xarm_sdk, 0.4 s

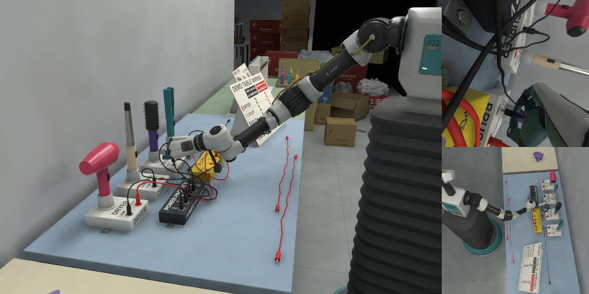R 292 -796 870, -36 -81 -46, 91 -42 3, 1, tips 18 34 107, 19 56 108, 6 45 63, -10 43 56, -22 42 51. Base. Camera 1285 63 1379, -79 -51 -34, -54 84 0
arm.set_servo_cartesian([292.2, -795.8, 870.2, 175.9, 62.7, 61.5])
arm.set_gripper_position(7)
arm.move_thumb(18.3, 34.4, 106.6)
arm.move_index(19.0, 55.6, 108.1)
arm.move_middle(6.4, 44.7, 62.5)
arm.move_ring(-9.8, 43.4, 55.7)
arm.move_little(-22.1, 41.8, 51.0)
base.move(0.0, 0.0, 0.0)

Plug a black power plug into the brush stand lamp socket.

arm.set_servo_cartesian([291.8, -794.9, 861.0, 176.0, 62.7, 61.5])
arm.set_gripper_position(0)
arm.move_thumb(19.3, 41.8, 103.3)
arm.move_index(20.1, 47.7, 103.2)
arm.move_middle(6.4, 44.7, 63.2)
arm.move_ring(-9.9, 43.6, 55.5)
arm.move_little(-21.6, 41.2, 50.9)
